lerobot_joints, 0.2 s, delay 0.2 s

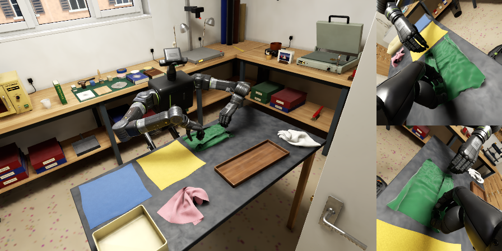R joints 95 51 -70 105 109 -73 -29, 468 -138 66, -1 0 -100, 13 99 0, 27, tips 15 26 125, 21 68 126, 4 68 125, -13 68 122, -28 70 109. L joints 90 38 -62 96 107 -83 -38, 482 94 70, 0 0 -100, 9 100 0, 27, tips 15 -26 124, 21 -67 125, 4 -68 125, -13 -68 122, -27 -70 109. Torso joints 179. Base. Camera 1319 -738 823, -70 46 -54, 59 80 -8
{"right_j1.pos": 94.8, "right_j2.pos": 51.0, "right_j3.pos": -70.3, "right_j4.pos": 105.0, "right_j5.pos": 108.8, "right_j6.pos": -73.5, "right_j7.pos": -28.5, "right_grip.pos": 28, "right_thumb_x.pos": 14.9, "right_thumb_y.pos": 26.1, "right_thumb_z.pos": 124.7, "right_index_x.pos": 21.2, "right_index_y.pos": 67.7, "right_index_z.pos": 125.7, "right_middle_x.pos": 4.0, "right_middle_y.pos": 67.6, "right_middle_z.pos": 125.1, "right_ring_x.pos": -12.6, "right_ring_y.pos": 67.9, "right_ring_z.pos": 121.9, "right_little_x.pos": -27.6, "right_little_y.pos": 69.9, "right_little_z.pos": 109.0, "left_j1.pos": 90.0, "left_j2.pos": 38.5, "left_j3.pos": -62.2, "left_j4.pos": 95.8, "left_j5.pos": 107.3, "left_j6.pos": -83.2, "left_j7.pos": -37.5, "left_grip.pos": 28, "left_thumb_x.pos": 15.3, "left_thumb_y.pos": -25.9, "left_thumb_z.pos": 124.2, "left_index_x.pos": 20.6, "left_index_y.pos": -67.5, "left_index_z.pos": 125.5, "left_middle_x.pos": 3.7, "left_middle_y.pos": -67.8, "left_middle_z.pos": 125.1, "left_ring_x.pos": -12.8, "left_ring_y.pos": -67.8, "left_ring_z.pos": 122.0, "left_little_x.pos": -27.5, "left_little_y.pos": -69.7, "left_little_z.pos": 109.0, "t1.pos": 179.2, "forward.pos": 0.0, "left.pos": 0.0, "turn_left.pos": 0.0}

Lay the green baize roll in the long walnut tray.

{"right_j1.pos": 96.9, "right_j2.pos": 57.5, "right_j3.pos": -69.7, "right_j4.pos": 111.8, "right_j5.pos": 113.1, "right_j6.pos": -75.0, "right_j7.pos": -28.8, "right_grip.pos": 28, "right_thumb_x.pos": 14.8, "right_thumb_y.pos": 26.2, "right_thumb_z.pos": 124.7, "right_index_x.pos": 21.1, "right_index_y.pos": 68.5, "right_index_z.pos": 125.0, "right_middle_x.pos": 3.9, "right_middle_y.pos": 68.0, "right_middle_z.pos": 125.9, "right_ring_x.pos": -12.6, "right_ring_y.pos": 67.3, "right_ring_z.pos": 121.9, "right_little_x.pos": -27.4, "right_little_y.pos": 69.5, "right_little_z.pos": 108.9, "left_j1.pos": 89.4, "left_j2.pos": 45.9, "left_j3.pos": -59.8, "left_j4.pos": 105.9, "left_j5.pos": 109.4, "left_j6.pos": -82.9, "left_j7.pos": -31.8, "left_grip.pos": 28, "left_thumb_x.pos": 14.7, "left_thumb_y.pos": -25.1, "left_thumb_z.pos": 124.1, "left_index_x.pos": 20.6, "left_index_y.pos": -67.4, "left_index_z.pos": 125.5, "left_middle_x.pos": 3.7, "left_middle_y.pos": -67.7, "left_middle_z.pos": 125.1, "left_ring_x.pos": -12.7, "left_ring_y.pos": -67.4, "left_ring_z.pos": 121.9, "left_little_x.pos": -27.2, "left_little_y.pos": -69.5, "left_little_z.pos": 108.8, "t1.pos": 179.1, "forward.pos": 0.0, "left.pos": 0.0, "turn_left.pos": 0.0}
